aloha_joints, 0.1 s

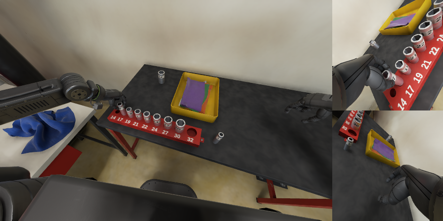R joints 90 98 -79 111 108 -65 -37, 418 -419 178, 10 -10 -99, 70 71 0, 25, tips 12 13 105, 13 66 105, 5 37 62, -8 34 56, -18 33 50. L joints 103 84 -110 127 76 -48 18, 438 278 91, -1 0 -100, -87 50 1, 17, tips 13 -26 104, 20 -55 105, 5 -55 105, -9 -35 47, -18 -35 43. Torso joints 589. Base. Head 8 52. Camera 127 10 502, 61 9 -79, 14 -99 0
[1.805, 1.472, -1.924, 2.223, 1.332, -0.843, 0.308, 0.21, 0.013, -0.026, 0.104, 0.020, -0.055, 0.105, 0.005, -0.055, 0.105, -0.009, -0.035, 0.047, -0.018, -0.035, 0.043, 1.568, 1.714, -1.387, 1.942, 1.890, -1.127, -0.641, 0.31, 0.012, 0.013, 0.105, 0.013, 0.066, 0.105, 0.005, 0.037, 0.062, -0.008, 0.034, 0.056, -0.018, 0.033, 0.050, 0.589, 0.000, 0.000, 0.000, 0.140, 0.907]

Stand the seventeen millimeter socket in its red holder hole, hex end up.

[1.791, 1.471, -1.933, 2.221, 1.313, -0.825, 0.315, 0.03, 0.014, -0.043, 0.098, 0.019, -0.047, 0.103, 0.004, -0.047, 0.101, -0.009, -0.035, 0.047, -0.018, -0.035, 0.043, 1.568, 1.714, -1.387, 1.942, 1.890, -1.127, -0.641, 0.31, 0.012, 0.014, 0.105, 0.013, 0.065, 0.105, 0.005, 0.037, 0.062, -0.008, 0.034, 0.055, -0.018, 0.033, 0.050, 0.589, 0.000, 0.000, 0.000, 0.141, 0.907]
